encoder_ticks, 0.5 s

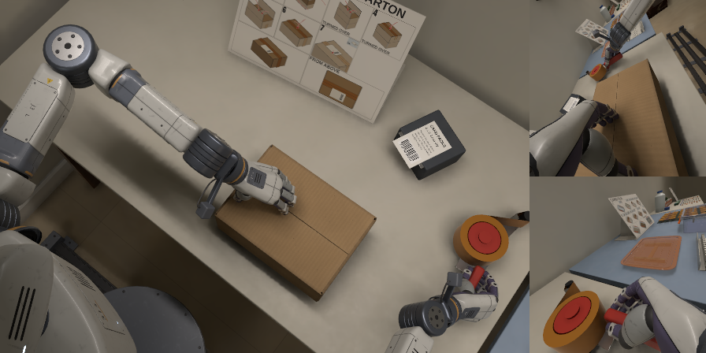R joints 78 52 -100 67 -156 32 -35, 771 -446 47, 70 34 -63, 44 -90 0, 17, tips 15 27 124, 21 59 126, 4 58 125, -13 55 122, -28 54 109. L joints 94 29 -95 110 72 -53 34, 501 -31 128, 1 -1 -100, -60 80 -1, 87, tips 15 5 124, 21 -97 126, 4 -97 125, -13 -98 121, -28 -98 105. Torso joints 622. Base. Camera 273 -303 1317, 22 25 -94, 76 -65 0
2933,2643,912,2813,278,2410,1648,17,15,27,124,21,59,126,4,58,125,-13,55,122,-28,54,109,3123,2381,965,3296,2872,1444,2436,87,15,5,124,21,-97,126,4,-97,125,-13,-98,121,-28,-98,105,622,0,0,2048

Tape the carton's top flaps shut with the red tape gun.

3078,2669,976,2911,602,2704,1635,2,18,60,111,20,40,118,4,49,121,-12,49,120,-28,55,109,3117,2378,960,3290,2872,1443,2434,86,16,2,124,21,-97,125,3,-100,126,-13,-98,121,-28,-98,106,621,0,0,2048
